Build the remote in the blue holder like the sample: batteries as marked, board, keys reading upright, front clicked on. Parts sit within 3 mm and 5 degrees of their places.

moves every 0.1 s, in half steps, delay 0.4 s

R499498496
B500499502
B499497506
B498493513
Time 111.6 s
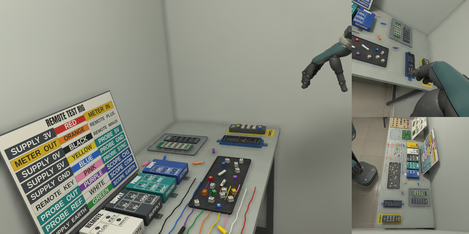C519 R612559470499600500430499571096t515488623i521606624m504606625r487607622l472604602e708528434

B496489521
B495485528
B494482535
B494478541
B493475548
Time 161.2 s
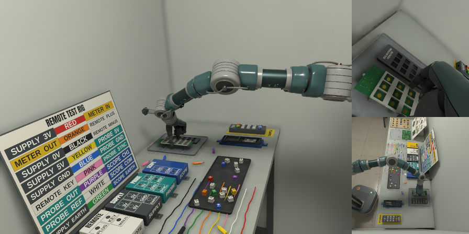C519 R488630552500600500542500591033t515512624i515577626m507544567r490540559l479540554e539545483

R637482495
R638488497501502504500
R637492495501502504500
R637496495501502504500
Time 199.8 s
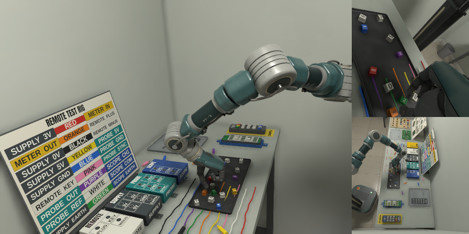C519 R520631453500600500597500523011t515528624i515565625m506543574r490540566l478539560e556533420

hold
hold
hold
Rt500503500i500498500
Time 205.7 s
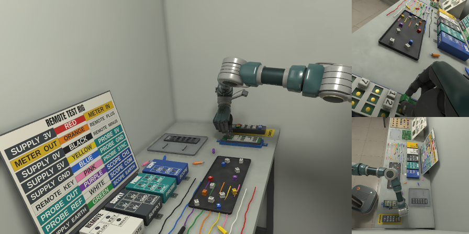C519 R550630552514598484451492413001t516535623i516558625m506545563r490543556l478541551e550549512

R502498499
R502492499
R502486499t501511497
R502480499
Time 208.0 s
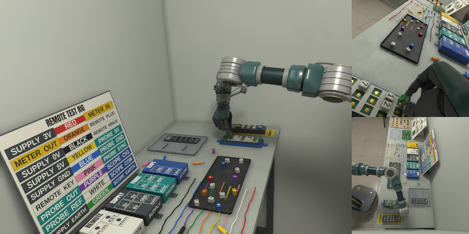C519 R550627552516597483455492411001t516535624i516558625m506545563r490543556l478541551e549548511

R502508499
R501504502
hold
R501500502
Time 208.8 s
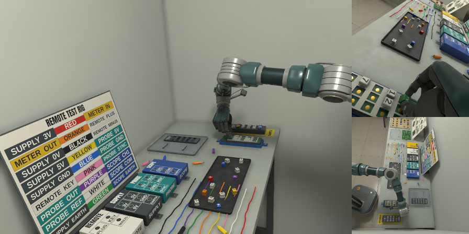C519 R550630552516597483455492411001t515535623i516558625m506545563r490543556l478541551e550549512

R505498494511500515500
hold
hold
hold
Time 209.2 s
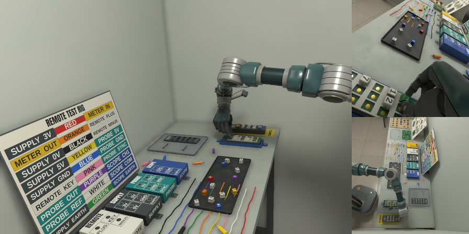C519 R550631552512598486455492411001t515536623i516558625m506545563r490543556l478541551e550549512

hold
Rt500505498i501494498
Rt500501500i500499500
Rt500499500i500501500
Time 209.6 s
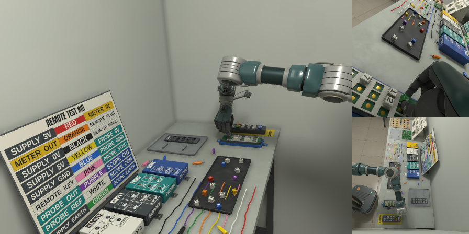C519 R550631552507599489455493411001t515536623i516558625m506545563r490543556l478541551e549548510

Rt500499500i500502500
Rt500498500i500502500
hold
hold
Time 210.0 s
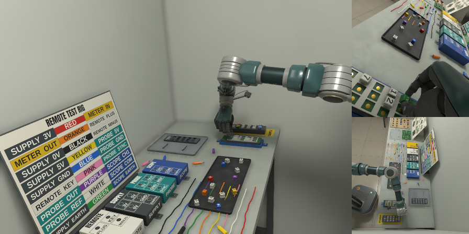C519 R550631552508599489455493411003t515534624i516559625m506545563r490543556l478541551e549548510

Rt500499500i499502500m500498503r500498504l500499504
R502494499t500498500m500499503r500499503l500499503
R502484499i499502500m500499507r500498507l501498506
R502472496501492502500r500499504l500500503
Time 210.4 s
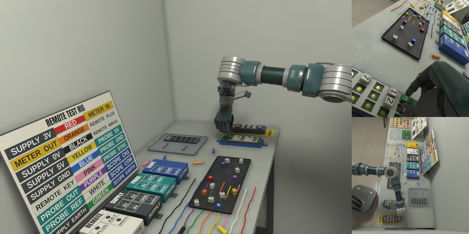C519 R550631552508599489455493411005t515532624i516561625m506545563r490543556l478541551e549548510

R500462493501480502500t500499501i500501500r500500504l500500503
R494458475504460502500m500500502r500500502l500500502
R485458449504442502500m500500502r500500502e483458448
R476464419504430505500m500500502r500500502e480440428
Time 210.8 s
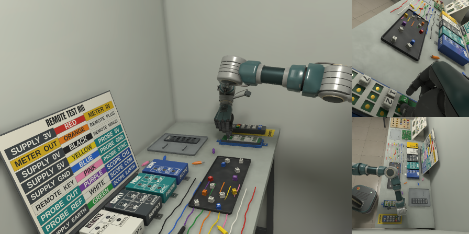C519 R550629552507599489456493411008t515531624i515563625m507543568r490541561l478540556e549548510

R470472396504426505500m500500502r500500502l501500501e480438406
R467484386504426505500m500500502r500499501e481448395
R466492381502426503500m500500502r500499501
R465502382501426504500
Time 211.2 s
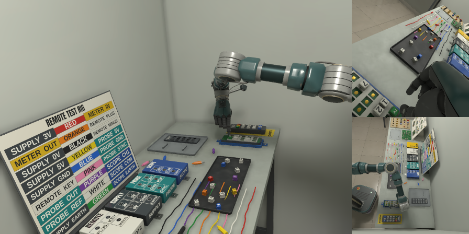C519 R548621546508599493485495401009t515530625i515564625m507543571r490541564l478540558e546543503

R466510384499426506500
R470520393497426507500
R475528410497428507500e502508410
R483536438498436504500e499522430
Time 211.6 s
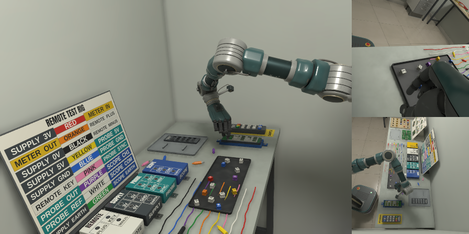C519 R541618524506600500535497406009t515530625i515564625m507543574r490540566l479540559e543531482

R492542469497450502500
R500534490498468501500
R503518500498486501500
hold
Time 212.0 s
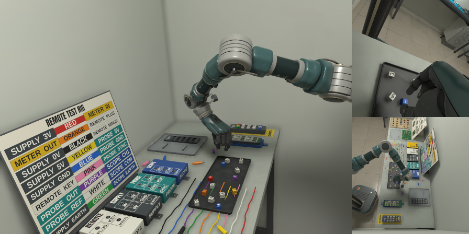C519 R534623504501600501576500435009t515530625i515564625m507543574r490540566l479540559e543527461

hold
hold
hold
hold
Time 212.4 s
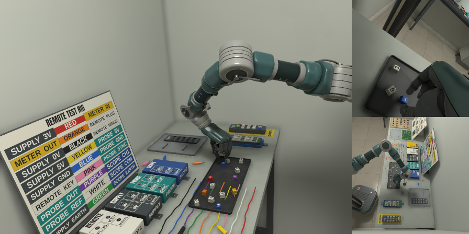C519 R534629501500600500588500452009t515530625i515564625m507543574r490540566l479540559e542531455

R504498502
hold
R504498502
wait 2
R506508488
R510518476501500502500
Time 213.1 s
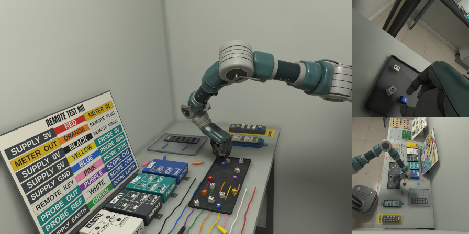C519 R534629501500600500587500451009t515530625i515564625m507543574r490540566l479540559e542531455

R509524479
R506522491
R503520500
R503516500
R503508500
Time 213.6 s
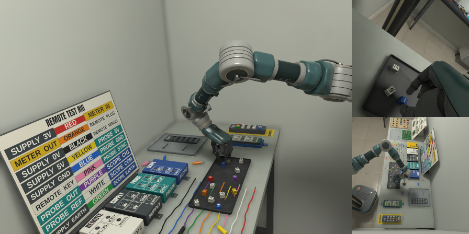C519 R534630499500600500587500451009t515530625i515564625m507543574r490540566l479540559e542531454

hold
hold
Rt500504500i500498500
Rt500506500i500495500
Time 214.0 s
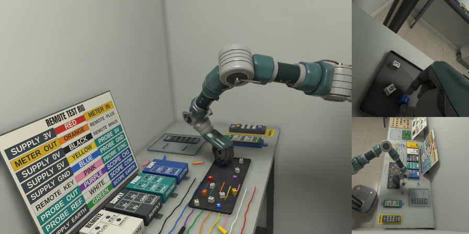C519 R535635498500600500587500451009t515530625i515564625m507543574r490540566l479540559e541534454

Rt500506500
Rt500506500i500495500
R503500500t500502499i500498500
Rt501506498i501495498m500500499r500500499
Rt502510496i502490496m500500497r500500497l500500498
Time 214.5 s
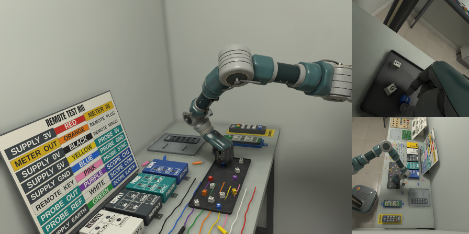C519 R535635498500600500587500451005t515533625i515562625m507543574r490540566l479540559e541534454

Rt502514495i502487495
R503496500i502488496m500500497r500500497l501500497
R503484500m500500497r500500497
R502468499498502501500t501512496m500500497l501501498
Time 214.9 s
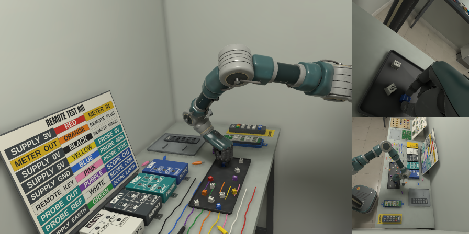C519 R535635498500600500587500451001t515535625i516560626m507543574r490540566l479540559e541534454

R503450500497522502500m500500497r500500497l500500498
R509438506494546502500
R535436534492564503500m500500497r500501497l500500498
R564442565492570503500
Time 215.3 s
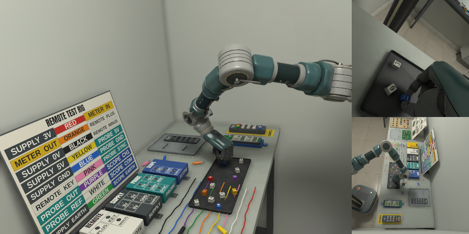C519 R535634498500600500587500451000t515537624i516559625m507544570r490540562l479540556e542533454

R587458587491572504500m500500497r500501498l500501498
R594476593491570504500
R598492595492570506500m500501498r500501498l500501498
R598500595495570506500
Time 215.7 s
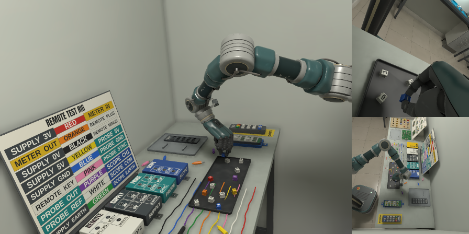C519 R537623500498600497572500431000t515537624i516559625m507544567r490540559l479540554e544526458

R598510595497570507500
R593518588497570507500m500501499r499502499
R577524573499570508500
R556528551499566508500
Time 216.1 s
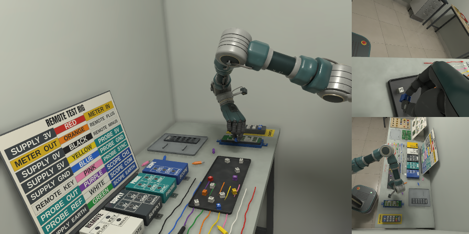C519 R554617518492599493530496405000t515537624i516559625m507544564r490541557l478541552e545524478

R533532528500552507500
R515532511501536504500
R504520502502518503500
R500506497501506502500
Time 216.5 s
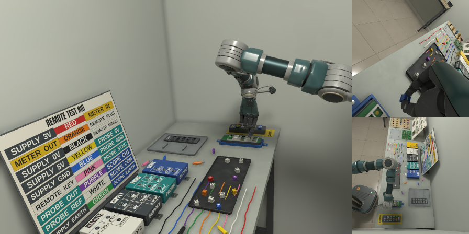C519 R571621536485599496482494402000t515537624i516559625m507545563r490543556l478541551e547534501

hold
hold
R502500499
R503502500500500503500
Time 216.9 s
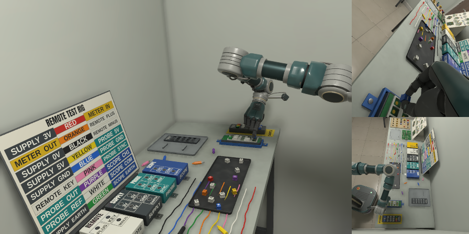C519 R575626540481598501456492411000t515537624i516559625m507545563r489543556l478541551e550540509

R502504503496500508500
R502508506496500508500
R502514503496500505500
R502516499
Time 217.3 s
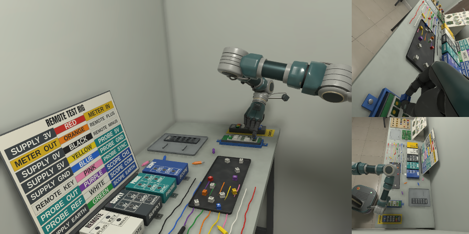C519 R575626540481598501456492411000t515537624i516559625m507545563r489543556l478541551e550540509

R500514497
R502508499
hold
R504502499
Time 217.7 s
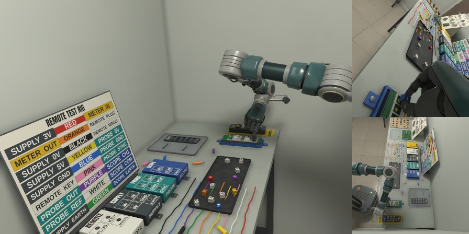C519 R575628541476597499456488411000t515537624i516559625m507545563r489543556l478541551e551543512

R506502501
R506502501
R504502499
R499502498500500493500
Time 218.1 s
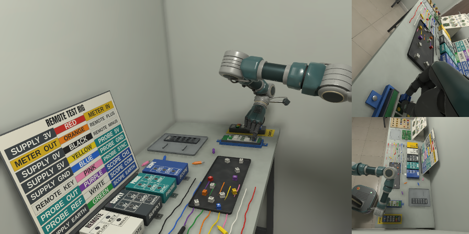C519 R575630541476597499456488411000t515537624i516559625m507545563r489543556l478541551e551543513

R494502499497500482500
R493500500496500481500
R497500500496500488500
hold
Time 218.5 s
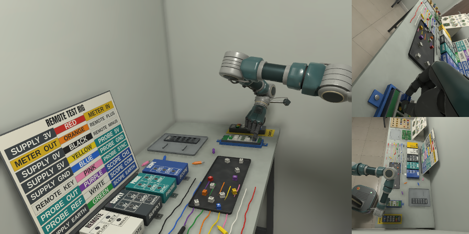C519 R576630541477597499456488411000t515537624i516559625m507545563r489543556l478541551e552544514

hold
hold
hold
R500500497
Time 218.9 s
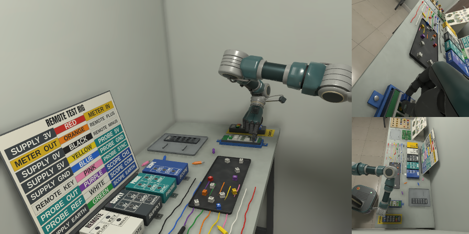C519 R575631541487599496455490411000t515537624i516559625m507545563r489543556l478541551e551543512

R499500496t503511497i502487496
hold
hold
hold
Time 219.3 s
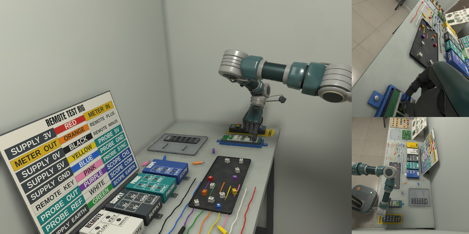C519 R575631541487599496455490411000t515537624i516559625m507545563r489543556l478541551e551543512

Rt501509497i501491497
Rt500503499i500497499
Rt500499500i500501500
Rt500499500i500501500
Rt500498500i500502500
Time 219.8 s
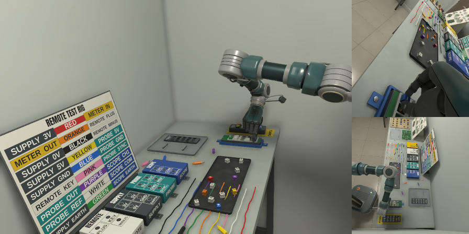C519 R575631541487599496455490411001t515536624i516558625m507545563r489543556l478541551e551542512

Rt501498500i500502500
Rt501496500i500504500
Ri499502500m500500502r500499502l500499501
Rt500497500m500498504r500498504l500499504
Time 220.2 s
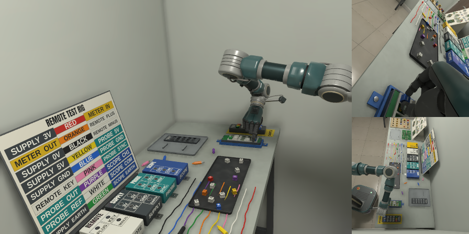C519 R575631541487599496455490411003t515535625i516560626m507545563r489543556l478541551e551542512

Rm499498508r501497505l501498506
Rm499499504r500499506
R502490499m500500502r500500504l501500502
R500480497500498500500m500500502r500501503l500500502
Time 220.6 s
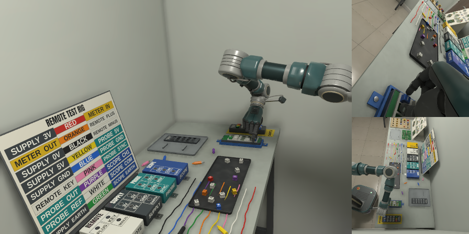C519 R575631541487599496455490411008t516531625i516563626m507545563r490543556l478541551e551542512

R498468494502486499500r500500502
R495462486502470499500r500500502l500500502
R480462465500448497500m500500502
R462470441500430497500m500500502r500499501l501500501
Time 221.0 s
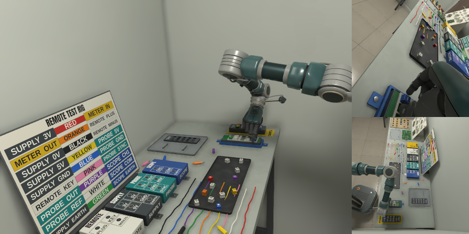C519 R575630541487599496455490411009t515530624i515564626m506543569r490541563l479539557e551542512

R448478417502420496500m500500502r500499501
R440482403503418498500m500500502
R435486396503420498500
R435490396503420498500
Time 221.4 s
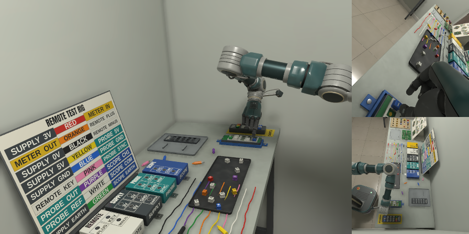C519 R574624538488599494472491404009t515530624i515564626m506543571r490541565l478539559e549537506

R436494398503420498500m500501501
R438496397503420498500
R438498397502420499500
R438498397503420500500
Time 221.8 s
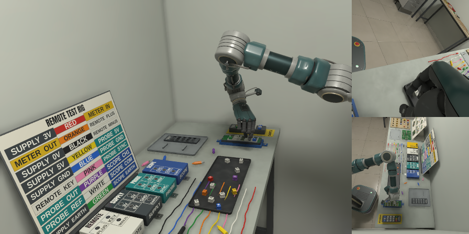C519 R562620520494599491527493404008t515530624i515564626m506543573r490540566l479539559e546524485

R438500397503422500500
R438500397503422500500
R438504397501420502500
R439504398502420503500
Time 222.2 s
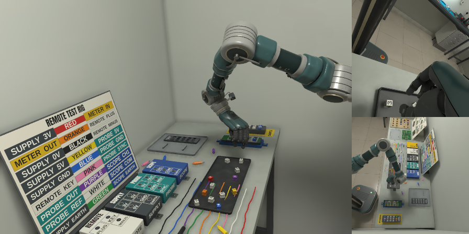C519 R550619500500600493574495433009t515530624i515563626m507544574r490540566l479539559e547519460

R441506397502420503500
R441508397502420503500
R441512397502420503500
R440514400501420504500
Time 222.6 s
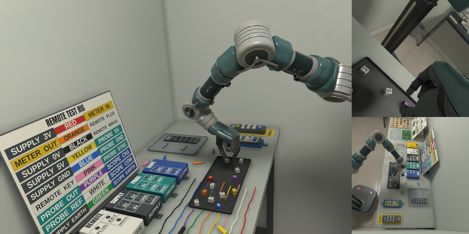C519 R537620479503600496598496482009t515530624i515563626m507544574r490540566l479539559e552519438

R447518410500420503500
R456520425500424503500
R473526448500438503500
R485526469500454503500
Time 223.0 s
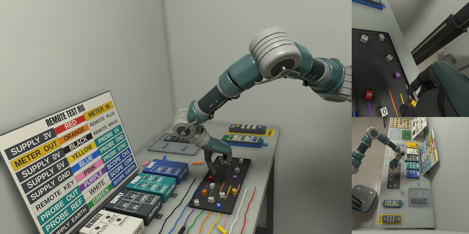C519 R524622459503600499593498537009t515530624i515563626m507544574r490540566l479539559e559524420

R495518489500476503500
R499506496
hold
R503498500500500500500
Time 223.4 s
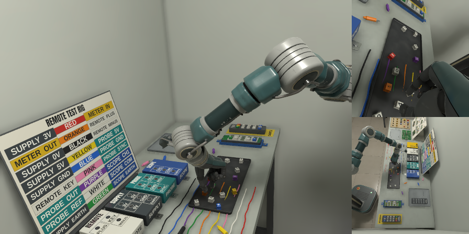C519 R515626443501600500563499578009t515530624i515563626m507544574r490540566l479539559e566530410

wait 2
R516508508e498498504
R528518515500500503500
R524522512
R511520505
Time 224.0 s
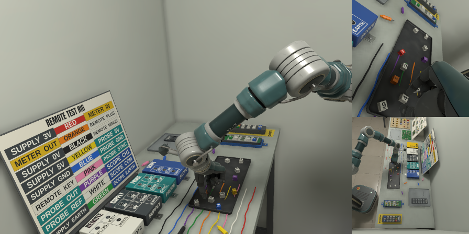C519 R514629442500600500553500584009t515530624i515563626m507544574r490540566l479539559e567532408

R503520500
R502518499
hold
R503502500
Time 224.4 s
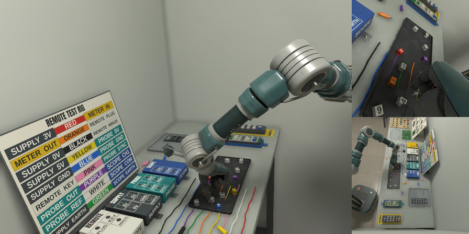C519 R517632444499600500554500584009t515530624i515563626m507544574r490540566l479539559e568531408

hold
hold
R503498500
hold
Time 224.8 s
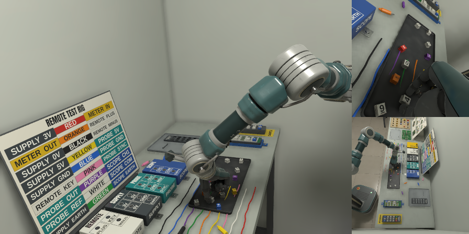C519 R517635444500600500554500584009t515530624i515563626m507544574r490540566l479539559e567533408

R504496502
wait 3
Rt499503500i500497500
Rt500505500i501494500
Rt500505500
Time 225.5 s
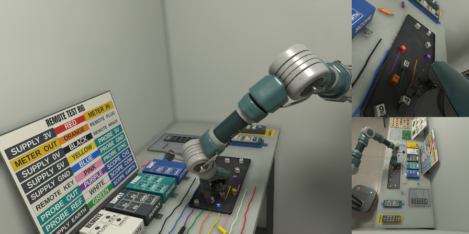C519 R517635444499600500554500584009t515530624i515563626m507544574r490540566l479539559e567533408

Rt500505500i501494500
Rt500501499i500498499
Rt500506498i501493498m500500499r500500499
Rt501511496i502489496m500500497r500500497l500500497
Rt501514496i502487496
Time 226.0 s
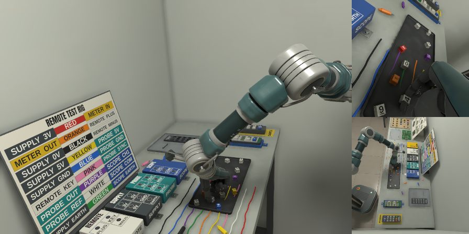C519 R517635444499600500554500584003t515533625i516559626m507544574r490540566l479539559e567533408

R503496500m500500497r500500497l501500497
R503484500i502488495m500500497r500500497l501501498
R505468504i502487495m500500497l501501498
R511458519499500498500m500500497r500500497l500500498
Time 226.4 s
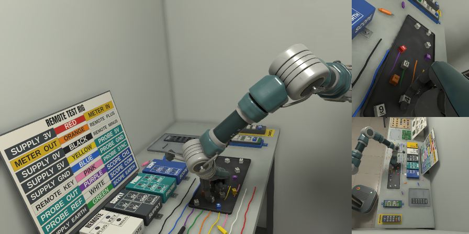C519 R517635444499600500554500584001t515534624i516557626m507544573r490540565l479539558e567533408

R520456542496498498500t502513496m500500497l500500498
R536460580495496496500m500500497r500501497l500500498
R549464610495496496500
R559472627496498495500m500500497r500501498l500501498
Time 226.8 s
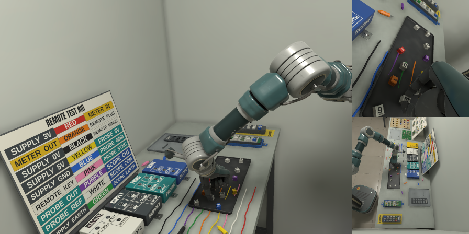C519 R517632444499600500554500584001t515535624i516557625m507544569r490540561l479540555e568531408

R559478630496498495500
R559484630498496497500e472460564
R559486630498496497500m500501498r499501499l500501499e470464571
R562488630498496497500e468470575
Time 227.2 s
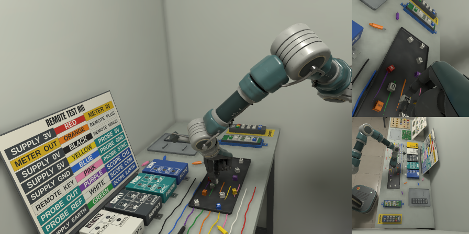C519 R523625458502600497552502586001t515535624i516557625m507544566r490541558l479540553e568521413

R562488630496498495500e464480580
R562490630496498495500r500502499
R560494632498498497500
R560498632498496497500
